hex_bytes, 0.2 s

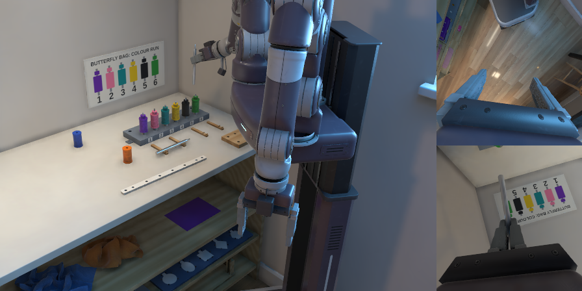R -71 654 1912, -71 49 51, -64 -12 -76, 11. L 125 665 824, 0 100 1, 95 0 -31, 94. Base. Camera 1704, 2 48 88, 100 -4 0

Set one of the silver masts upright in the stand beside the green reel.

7E07D388982D7456C7FF2800800800800800800000800800800
